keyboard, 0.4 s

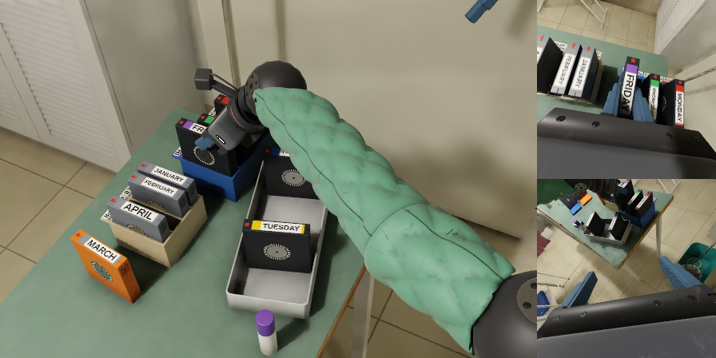R 264 615 912, -67 65 -36, -35 16 92, 110. L -151 753 759, -59 74 34, 49 0 87, 22. Camera 887, -5 75 66, 100 7 0

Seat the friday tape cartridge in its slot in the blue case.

L> f31 x22
